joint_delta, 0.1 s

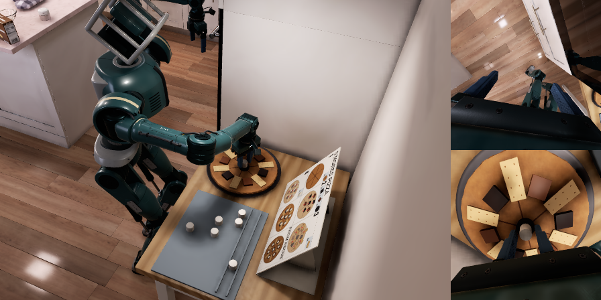R joints 95 25 -110 91 -85 72 -68, 478 -93 51, -1 0 -100, -74 -68 0, 36. L joints 47 131 -36 127 122 -87 40, 221 444 264, 1 0 -100, 52 -85 0, 110. Torso joints 407. Base. Camera 459 -1181 1176, -4 71 -70, 100 8 3

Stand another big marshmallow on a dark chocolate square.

R514504509506511515499500 B500500500
